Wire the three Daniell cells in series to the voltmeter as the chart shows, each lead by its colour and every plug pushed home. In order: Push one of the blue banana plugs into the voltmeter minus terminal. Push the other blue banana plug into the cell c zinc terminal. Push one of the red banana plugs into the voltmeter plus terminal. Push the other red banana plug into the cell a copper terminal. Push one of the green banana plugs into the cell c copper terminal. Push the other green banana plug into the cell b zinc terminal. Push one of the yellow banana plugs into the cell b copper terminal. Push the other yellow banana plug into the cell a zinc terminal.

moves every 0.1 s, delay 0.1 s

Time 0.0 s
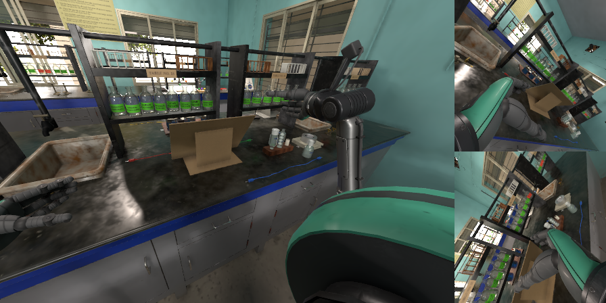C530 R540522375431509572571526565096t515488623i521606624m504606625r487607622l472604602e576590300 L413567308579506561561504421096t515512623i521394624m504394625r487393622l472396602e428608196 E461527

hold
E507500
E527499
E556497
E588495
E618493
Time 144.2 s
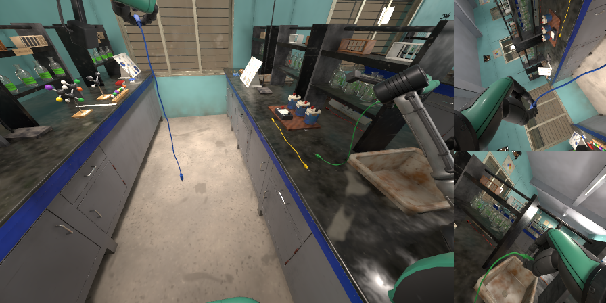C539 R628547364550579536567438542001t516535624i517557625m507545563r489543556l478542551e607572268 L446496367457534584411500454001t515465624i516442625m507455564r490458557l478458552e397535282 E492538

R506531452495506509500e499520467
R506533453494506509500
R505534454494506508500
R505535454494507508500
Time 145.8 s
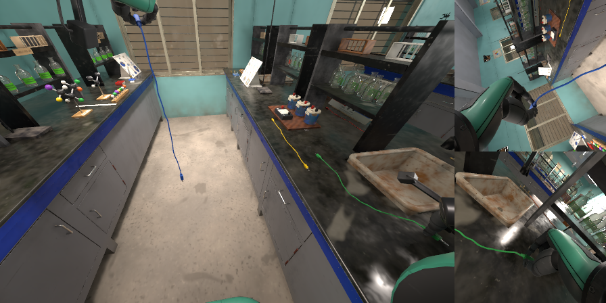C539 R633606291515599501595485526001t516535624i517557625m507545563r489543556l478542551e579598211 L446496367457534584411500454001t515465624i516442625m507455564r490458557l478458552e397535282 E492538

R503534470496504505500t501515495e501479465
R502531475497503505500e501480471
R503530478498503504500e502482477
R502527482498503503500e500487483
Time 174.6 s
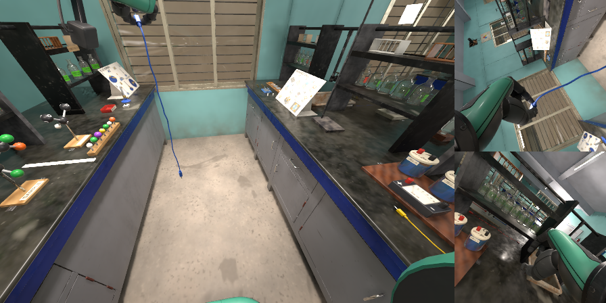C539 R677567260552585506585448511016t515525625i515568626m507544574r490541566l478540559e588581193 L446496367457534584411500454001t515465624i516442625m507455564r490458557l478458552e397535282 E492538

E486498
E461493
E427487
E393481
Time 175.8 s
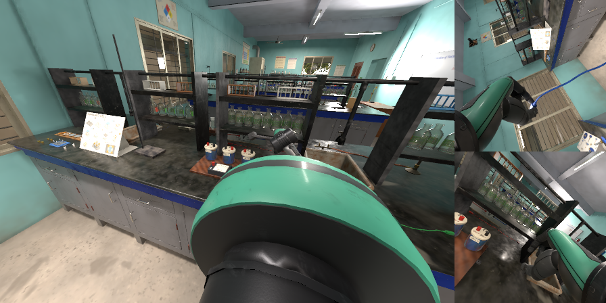C527 R549572403517585549528448580016t515525625i515568626m507544574r490541566l478540559e569585294 L350501244406534499501501400001t515465624i516442625m507455564r490458557l478458552e405540162 E428527

hold
hold
hold
hold
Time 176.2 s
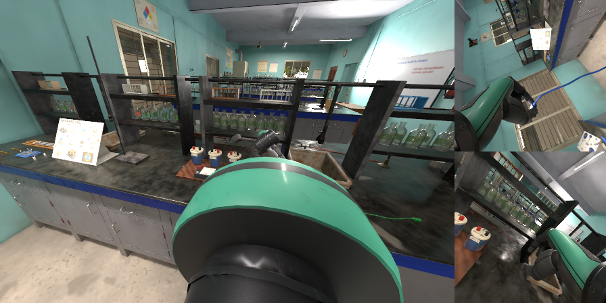C526 R539572406514585550524448582016t515525625i515568626m507544574r490541566l478540559e565586298 L349501236406534494507501400001t515465624i516442625m507455564r490458557l478458552e408540157 E425526

hold
hold
hold
hold
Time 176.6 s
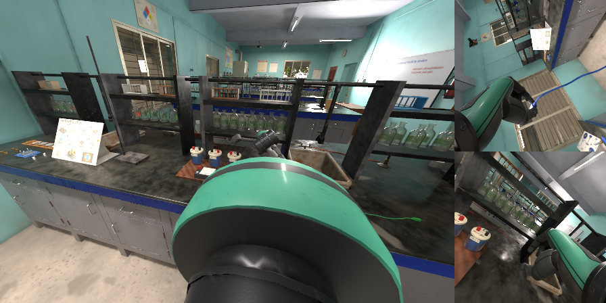C526 R539572406514585550523448582016t515525625i515568626m507544574r490541566l478540559e565586298 L349501235406534494507501400001t515465624i516442625m507455564r490458557l478458552e409540157 E425526

hold
hold
hold
hold
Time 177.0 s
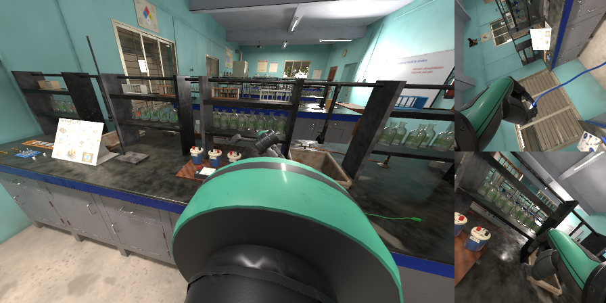C526 R539572406514585550523448582016t515525625i515568626m507544574r490541566l478540559e565586298 L349501235406534494507501400001t515465624i516442625m507455564r490458557l478458552e408540157 E425526

hold
hold
hold
hold
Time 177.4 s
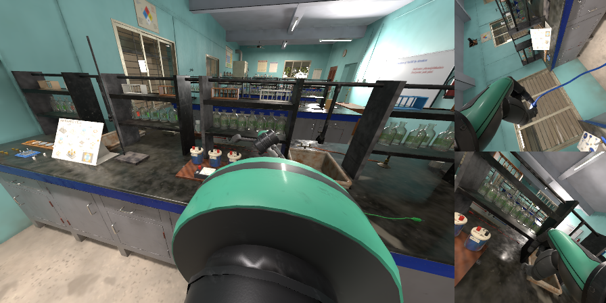C526 R539572406514585550523448582016t515525625i515568626m507544574r490541566l478540559e565586298 L349501235406534494507501400001t515465624i516442625m507455564r490458557l478458552e408540157 E425526

hold
hold
hold
Rt500501500i500501500
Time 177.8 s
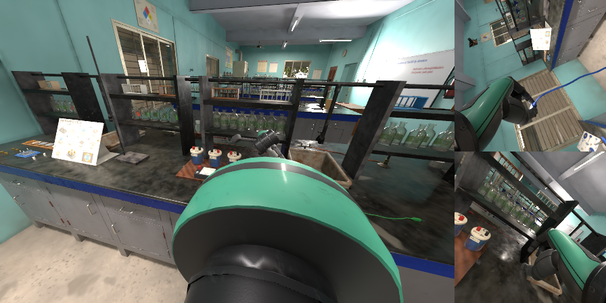C526 R539572406514585550523448582016t515525625i515568626m507544574r490541566l478540559e565586298 L349501235406534494507501400001t515465624i516442625m507455564r490458557l478458552e408540157 E425526

Rt518509499i500514500m499500508r500500502l501499500
Rt541526491i501538496m498512533r500499518l501497506
Rt549544476i505557484m495557550r497527549l496510532
Rt532556461i508553475m497599524r492580544l486546543
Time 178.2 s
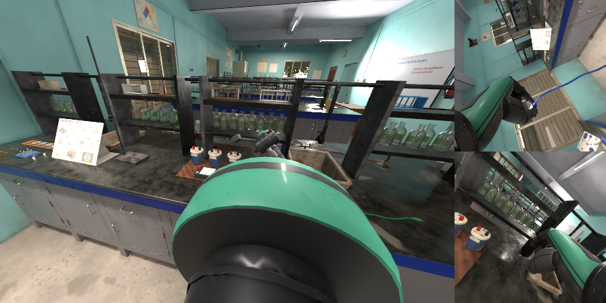C526 R539572406514585550523448582017t546541621i515596625m505548599r490539579l479537564e565586298 L349501235406534494507501400001t515465624i516442625m507455564r490458557l478458552e408540157 E425526

Rt501554458i509532480m500594490r493598512l479578520
Rt488535473i507513490l484570493
Rt494513488i504504496m502515488l491534485
Rt496503498i501492505m501499501r501504496l498508493
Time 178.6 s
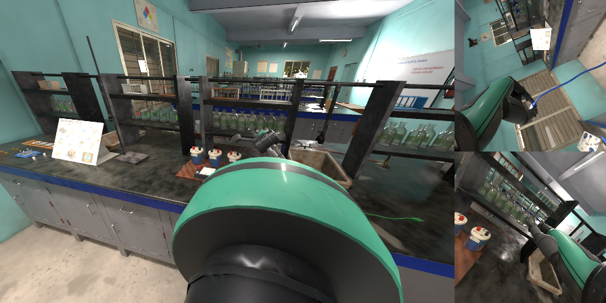C526 R539572406514585550523448582030t561601576i526639602m504651604r482637605l459616592e565586298 L349501235406534494507501400001t515465624i516442625m507455564r490458557l478458552e408540157 E425526

Rt501499501i498470512m500477514r501490506l500496502
Rt502496503i497452507m500452514r503466512l505482509
Rt503495504i498456497m500446502r503453504l509464507
Rt504496502i499475493m500463495r503459496l508465500
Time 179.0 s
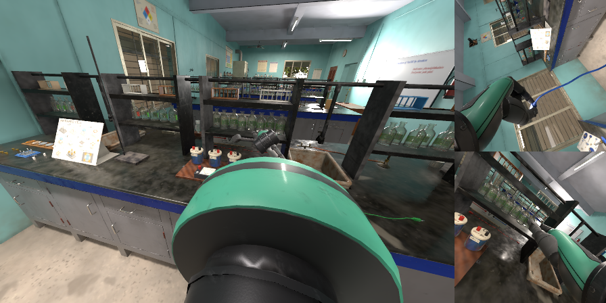C526 R539572406514585550523448582000t562599577i524598612m504614620r485614614l461605597e565586298 L349501235406534494507501400001t515465624i516442625m507455564r490458557l478458552e408540157 E425526

Rm500483495r501474491l505475494
Rt501499501i500496498m500492497l502488495
Rl501494498
Rl501496498
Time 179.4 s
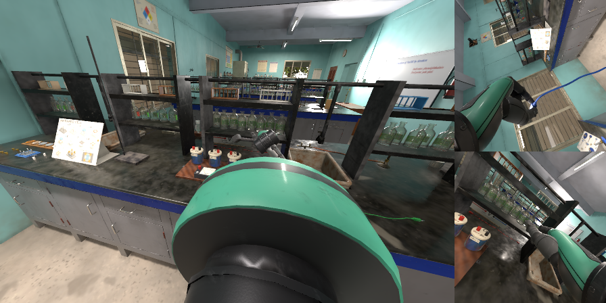C526 R539572406514585550523448582000t565596579i523581605m504586612r486579606l468572593e565586298 L349501235406534494507501400001t515465624i516442625m507455564r490458557l478458552e408540157 E425526

R500500500 L500500500
R500504500e486519502 L500505500e499507502
R500512500e472539505 L499514500e497517504
R499522500e464552506 L498523501e496526504
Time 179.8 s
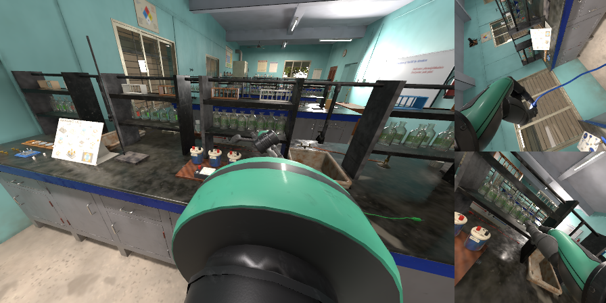C526 R539573406514585550523448582000t564596580i523580605m505585611r486578606l469569591e564587298 L349501235406534494507501400001t515465624i516442625m507455564r490458557l478458552e408540157 E425526

R499527500e463552505 L498528501e496530503
R499527500e466547504 L499527500e496529503
R500525500500500499500e470540504 L500525500e495528503
R500522500e475535505 L501521500e495525504
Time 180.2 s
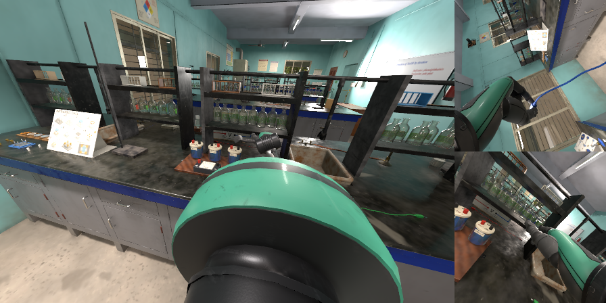C526 R541574405514585550523448582000t564596580i523580605m505585611r486578606l469569591e552598299 L351503235406534494507500400001t515465624i516442625m507455564r490458557l478458552e410542157 E425526

R501521500e474534506 L501520500e495524504
R501518500e473533509 L501516500e494521504
R501511500500500501500e473528512 L501509499e494515505
R500503500e480515510 L502501499
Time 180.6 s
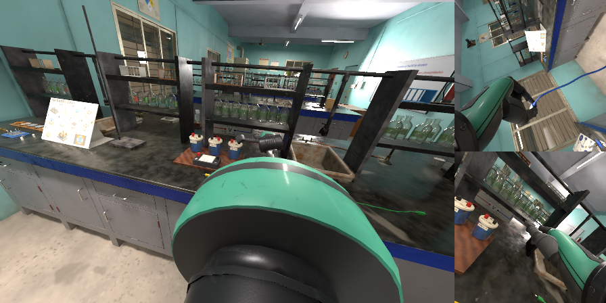C527 R545573404515585550523448582000t564596580i523580605m505585611r486578606l469569591e544602300 L355501234406534494507500400001t515465624i516442625m507455564r490458557l478458552e410543158 E425526

Re490504504
hold
hold
hold
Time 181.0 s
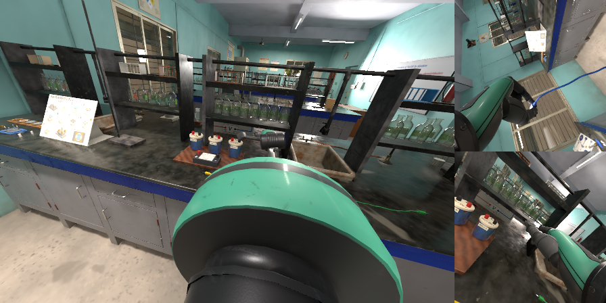C527 R545571404514585550523448582000t564596580i523580605m505585611r486578606l469569591e539605303 L356500234406534494507501400001t515465624i516442625m507455564r490458557l478458552e410543159 E425526

hold
hold
hold
R501510505
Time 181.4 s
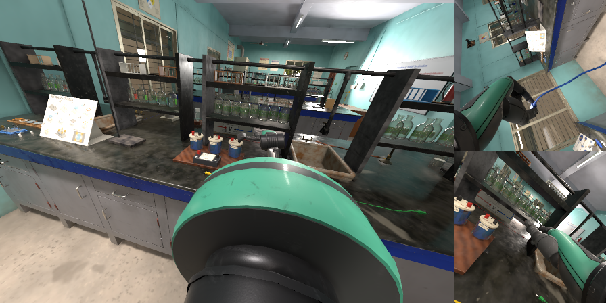C527 R545571404514585550523448582000t564596580i523580605m505585611r486578606l469569591e540605303 L356500234406534494507501400001t515465624i516442625m507455564r490458557l478458552e410543159 E425526

R502521511
R502532518
R502538522
R503544525
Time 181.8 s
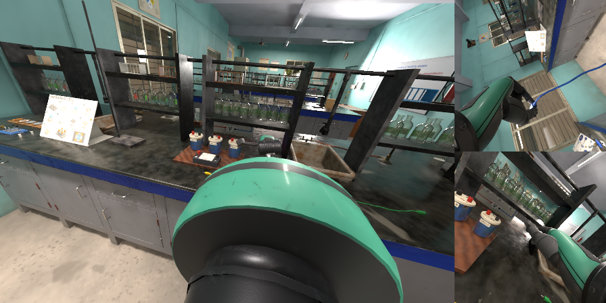C527 R546581409514585550523448582000t564596580i523580605m505585611r486578606l469569591e538606301 L356500234406534494507501400001t515465624i516442625m507455564r490458557l478458552e410543159 E425526

R504546527501499499500
R504545530
R505543532
R506538536
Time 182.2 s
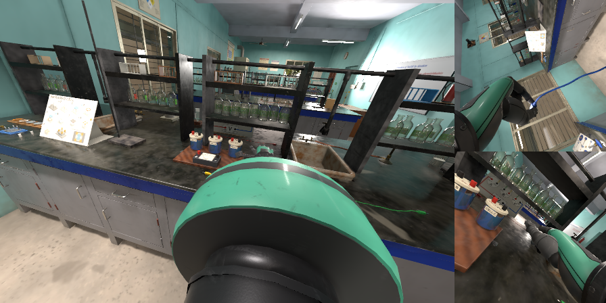C527 R547599421514585550522448582000t564596580i523580605m505585611r486578606l469569591e535608300 L356500234406534494507501400001t515465624i516442625m507455564r490458557l478458552e410543159 E425526

R508535540
R510529544
R511524546
R512519548
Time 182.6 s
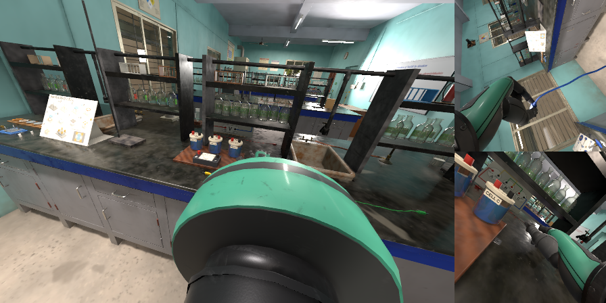C527 R551613437514585550522448582000t564596580i523580605m505585611r486578606l469569591e534605309 L356500234406534494507501400001t515465624i516442625m507455564r490458557l478458552e410543159 E425526

R512516548
R511513545
R510510540
R508506531501500500500
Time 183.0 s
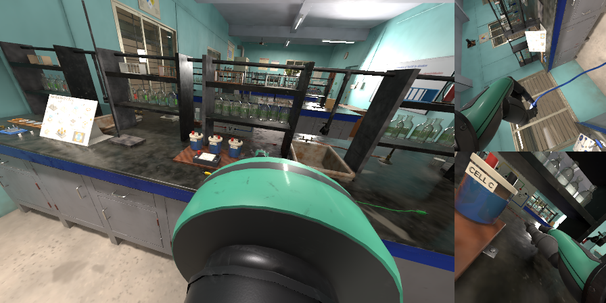C527 R556620456514585550522448582000t564596580i523580605m505585611r486578606l469569591e534594326 L356500234406534494507501400001t515465624i516442625m507455564r490458557l478458552e410543158 E425526

R506503524
R504501518
R504500513
R503500507
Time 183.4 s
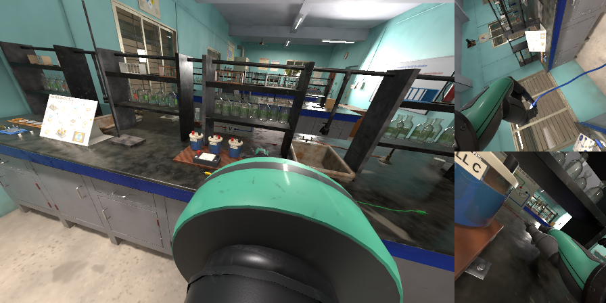C527 R558622465514585551522447582000t564596580i523580605m505585611r486578606l469569591e532581338 L356500234406534494507501400001t515465624i516442625m507455564r490458557l478458552e410543159 E425526

hold
L500499500
hold
R500499500
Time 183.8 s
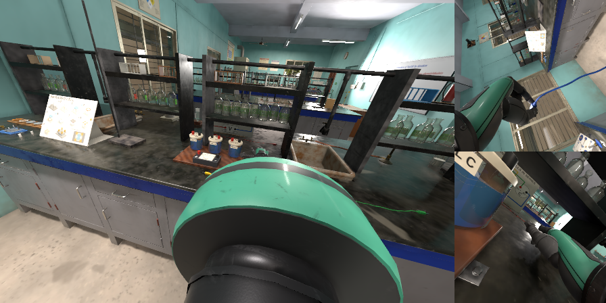C527 R559622466514585551522447582000t564596580i523580605m505585611r486578606l469569591e532577341 L355500234406534494507501400001t515465624i516442625m507455564r490458557l478458552e410543159 E425526

hold
hold
hold
hold
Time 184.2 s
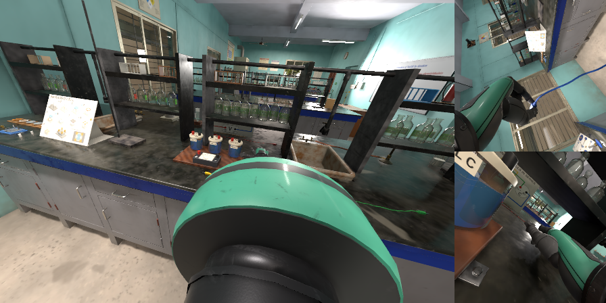C527 R559622466514585551522447582000t564596580i523580605m505585611r486578606l469569591e532577341 L355500234406534494507501400001t515465624i516442625m507455564r490458557l478458552e410543159 E425526

hold
hold
hold
hold
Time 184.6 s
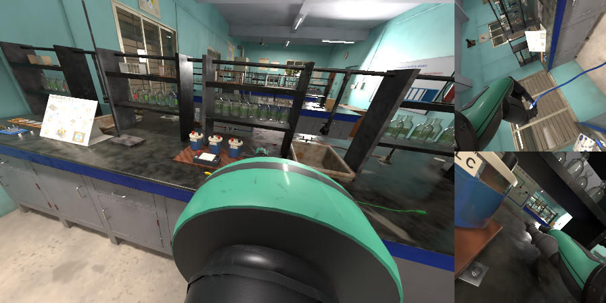C527 R559622466514585551522447582000t564596580i523580605m505585611r486578606l469569591e532577341 L356500234406534494507501400001t515465624i516442625m507455564r490458557l478458552e410543159 E425526

hold
hold
hold
hold
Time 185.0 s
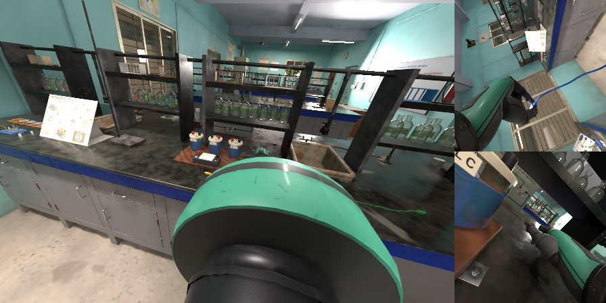C527 R559622466514585551522447582000t564596580i523580605m505585611r486578606l469569591e532577341 L356500234406534494507501400001t515465624i516442625m507455564r490458557l478458552e410543159 E425526

hold
hold
hold
hold
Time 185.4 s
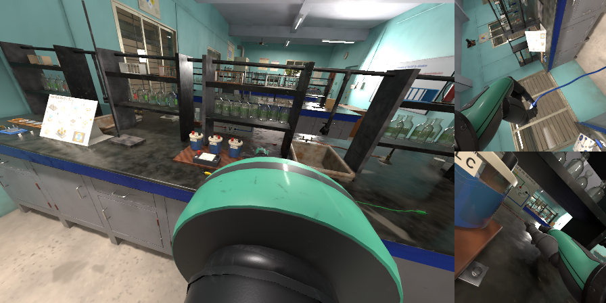C527 R559622466514585551522447582000t564596580i523580605m505585611r486578606l469569591e532577341 L355500234406534494507501400001t515465624i516442625m507455564r490458557l478458552e410543159 E425526

hold
hold
hold
hold
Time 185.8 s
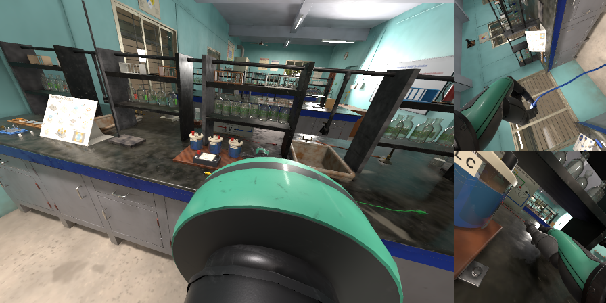C527 R559622466514585551522447582000t564596580i523580605m505585611r486578606l469569591e532577341 L355500234406534494507501400001t515465624i516442625m507455564r490458557l478458552e410543159 E425526

hold
hold
hold
hold
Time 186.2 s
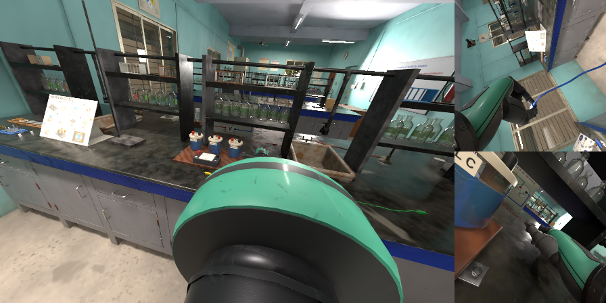C527 R559622466514585551522447582000t564596580i523580605m505585611r486578606l469569591e532577341 L355500234406534494507501400001t515465624i516442625m507455564r490458557l478458552e410543159 E425526

hold
hold
hold
hold
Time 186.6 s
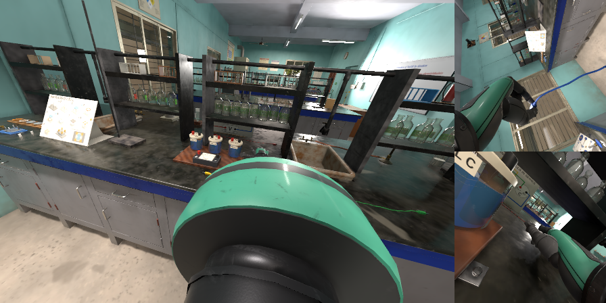C527 R559622466514585551522447582000t564596580i523580605m505585611r486578606l469569591e532577341 L355500234406534494507501400001t515465624i516442625m507455564r490458557l478458552e410543159 E425526

hold
hold
B499496500
B498488500
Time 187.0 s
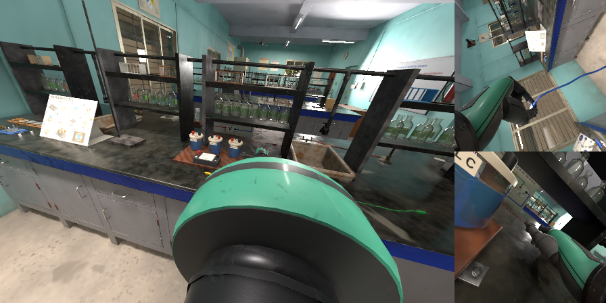C527 R559622466514585551522447582000t564596580i523580605m505585611r486578606l469569591e532577341 L355500234406534494507501400001t515465624i516442625m507455564r490458557l478458552e410543159 E425526

B497478500
B495469500
B494462500
B493457500
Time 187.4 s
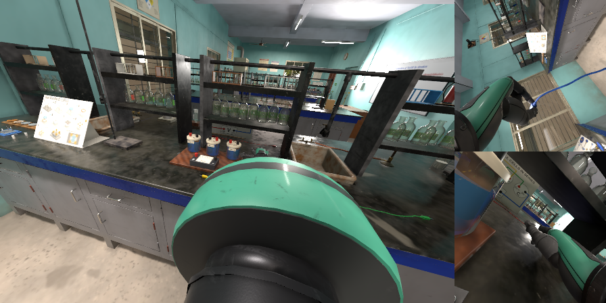C527 R559621467514585551522447582000t564596580i523580605m505585611r486578606l469569591e531577340 L355500234406534494507501400001t515465624i516442625m507455564r490458557l478458552e410543157 E425526

B493454500
B492453500
B492455500
B493459500
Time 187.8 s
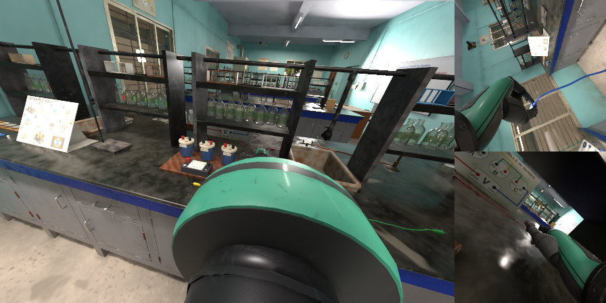C527 R559622466514585551522447582000t564596580i523580605m505585611r486578606l469569591e531577339 L355500234406534494507501400001t515465624i516442625m507455564r490458557l478458552e409543157 E425526

B494465500
B496472500
B497481500
B499490500
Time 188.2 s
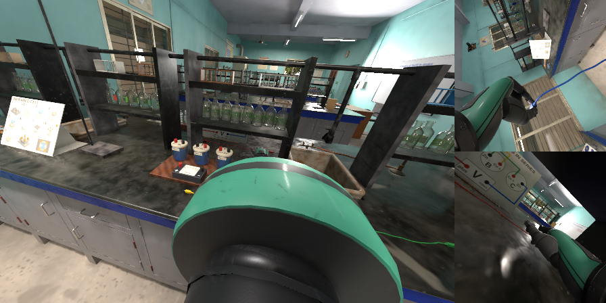C527 R559622466514585551522447582000t564596580i523580605m505585611r486578606l469569591e531577339 L356500234406534494507500400001t515465624i516442625m507455564r490458557l478458552e409543157 E425526

B500492500
B502484500
B503472500
B504462500
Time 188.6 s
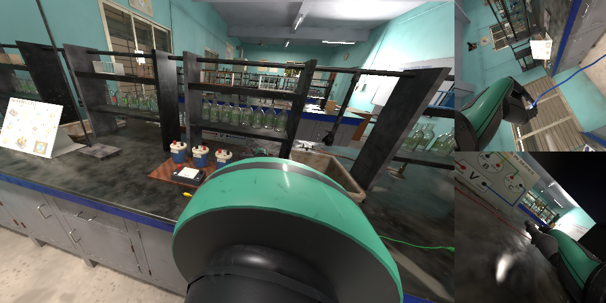C526 R559620467514584552522446582000t564596580i523580605m505585611r486578606l469569591e532577342 L355500234406534494507501400001t515465624i516442625m507455564r490458557l478458552e411543160 E425526

B505454500
B506450500
B506451500
B505455500
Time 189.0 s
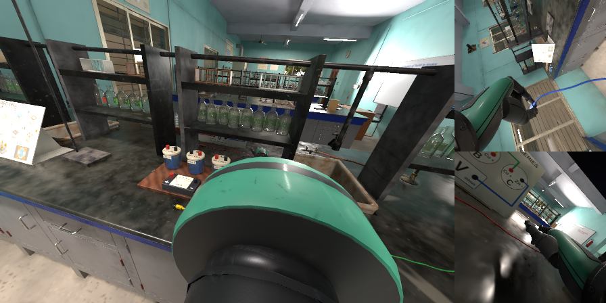C527 R559622466514585551522447582000t564596580i523580605m505585611r486578606l469569591e531577338 L356500234406534494507500400001t515465624i516442625m507455564r490458557l478458552e410543155 E425526

B504462500
B503473500
B502486500
hold
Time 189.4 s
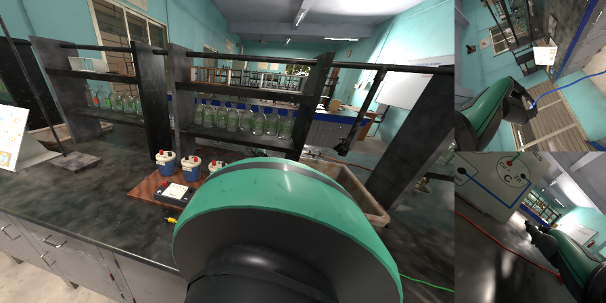C527 R559623466514585550522448582000t564596580i523580605m505585611r486578606l469569591e532577339 L355500234406534493507500400001t515465624i516442625m507455564r490458557l478458552e410543157 E425526

hold
hold
hold
hold
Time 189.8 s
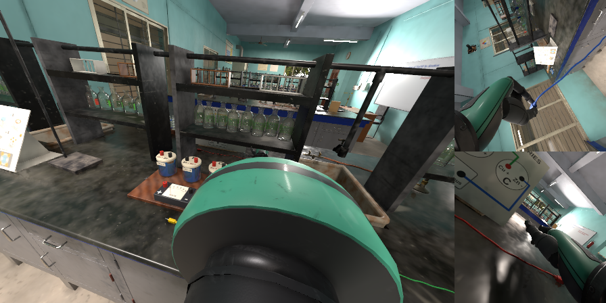C527 R559621467514585551522447582000t564596580i523580605m505585611r486578606l469569591e532577342 L355500234406534494507501400001t515465624i516442625m507455564r490458557l478458552e410543160 E425526

hold
hold
hold
hold
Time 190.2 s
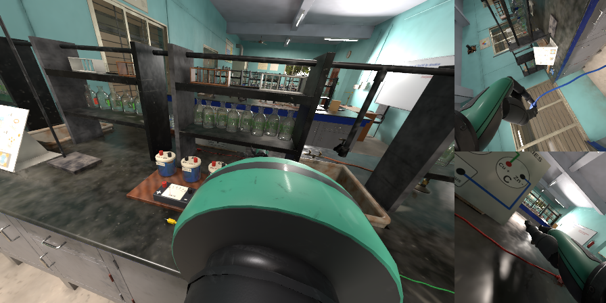C527 R559622466514585551522447582000t564596580i523580605m505585611r486578606l469569591e532577341 L355500234406534494507500400001t515465624i516442625m507455564r490458557l478458552e410543159 E425526

hold
hold
hold
hold
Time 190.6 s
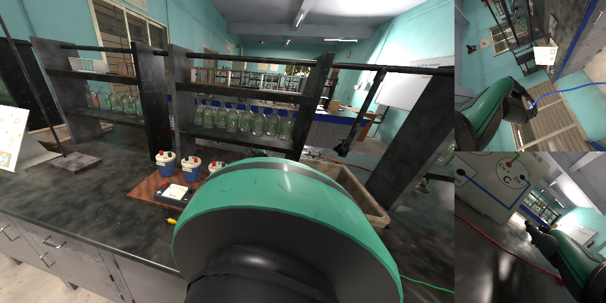C527 R559622466514585551522447582000t564596580i523580605m505585611r486578606l469569591e532577341 L355500234406534494507500400001t515465624i516442625m507455564r490458557l478458552e410543159 E425526

hold
R500499500
hold
hold
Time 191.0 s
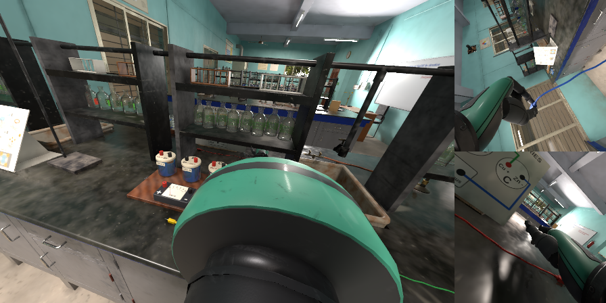C527 R559622467514585551522447582000t564596580i523580605m505585611r486578606l469569591e532577341 L355500234406534494507501400001t515465624i516442625m507455564r490458557l478458552e410543159 E425526

hold
hold
hold
hold
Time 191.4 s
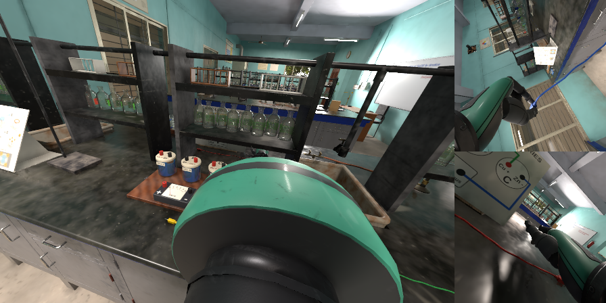C527 R559622467514585551522447582000t564596580i523580605m505585611r486578606l469569591e532577341 L355500234406534494507501400001t515465624i516442625m507455564r490458557l478458552e410543159 E425526

hold
hold
hold
hold
